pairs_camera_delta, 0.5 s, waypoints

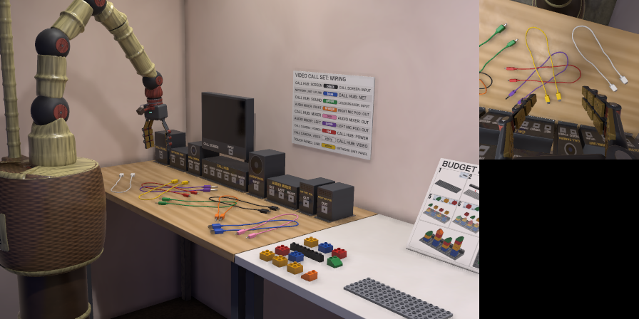R -336 -55 2470, 6 96 28, -79 -13 59, 99. Base. Camera 1451, 0 -98 -21

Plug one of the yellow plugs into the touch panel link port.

position x=+45 y=+106 z=+74 rotation rx=+5.2 ry=-7.9 rz=-5.2 grip=-66 | base forward=+0 left=+0 turn_left=+0.0
